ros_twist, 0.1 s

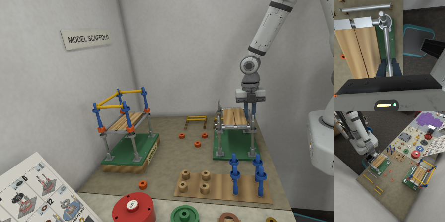R 385 12 942, 0 1 -100, -96 -27 0, 16. Base. Camera 262 864 1317, 50 -79 -35, -86 -49 -14

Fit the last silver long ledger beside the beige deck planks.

twist: {linear: {x: 0.003, y: 0.001, z: 0.069}, angular: {x: -0.01, y: 0.00, z: 0.04}}
gripper: {position: 0.016}
cmd_vel: {linear: {x: 0.000, y: 0.000}, angular: {z: 0.00}}
